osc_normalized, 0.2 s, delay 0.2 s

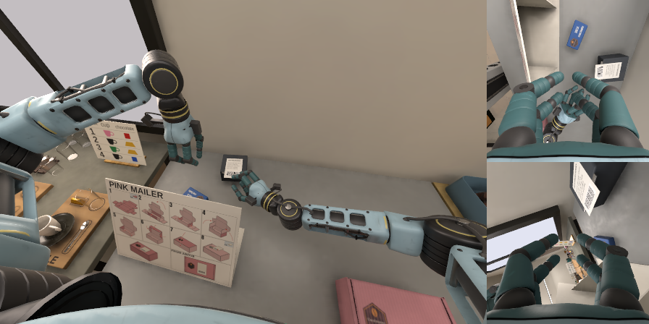R 476 100 972, 56 78 -27, -37 -5 -93, 25, tips 19 -21 131, 19 21 131, -19 21 131, -19 -21 131. L 425 223 1130, -1 0 -100, 100 0 -1, 11, tips 18 14 131, 19 -13 131, -19 -14 131, -19 14 131. Base. Camera 133 19 1480, 65 12 -75, 19 -98 0

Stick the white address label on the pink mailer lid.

[-0.003, -0.001, 0.001, 0.000, 0.000, 0.000, 0.56, 0.000, 0.000, 0.000, 0.000, 0.000, 0.000, 0.000, 0.000, 0.000, 0.000, 0.000, 0.000, -0.002, -0.002, 0.001, 0.000, 0.000, 0.000, 0.79, 0.000, 0.000, 0.000, 0.000, 0.000, 0.000, 0.000, 0.000, 0.000, 0.000, 0.000, 0.000, 0.012, 0.019, 0.000]
